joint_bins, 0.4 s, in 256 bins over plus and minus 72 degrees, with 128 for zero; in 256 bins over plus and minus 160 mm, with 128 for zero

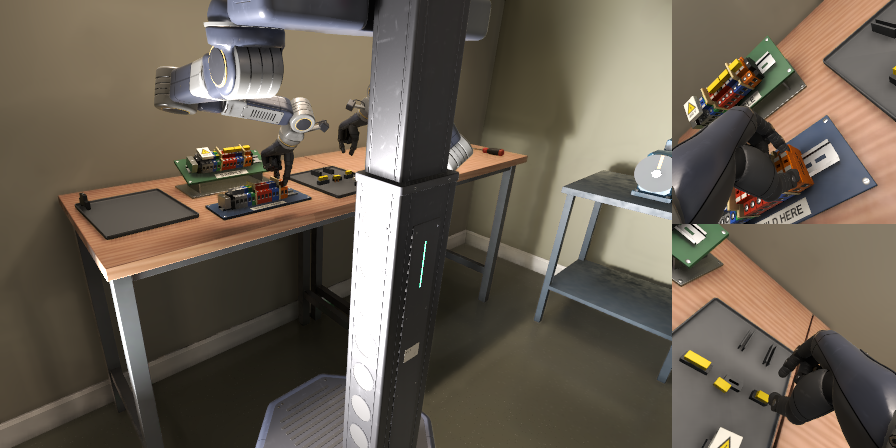R joints 88 44 -72 108 47 -76 0, 457 -371 926, 4 1 -100, 100 4 4, 11, tips 15 28 124, 15 65 125, 6 43 74, -10 40 66, -21 39 60. L joints -1 77 -105 97 37 -88 106, 417 -70 881, 2 2 -100, -100 0 -2, 11, tips 15 -28 124, 15 -63 125, 7 -45 63, -10 -43 57, -22 -42 51. Torso joints 590. Base. Camera -579 570 1235, 70 -60 -39, -65 -76 3

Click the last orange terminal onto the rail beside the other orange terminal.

129 128 128 128 128 128 128 30 128 128 128 128 128 128 128 128 128 128 128 128 128 128 128 128 129 129 129 129 127 128 0 128 137 131 126 119 131 128 128 128 128 128 128 128 128 128 129 128 128 128
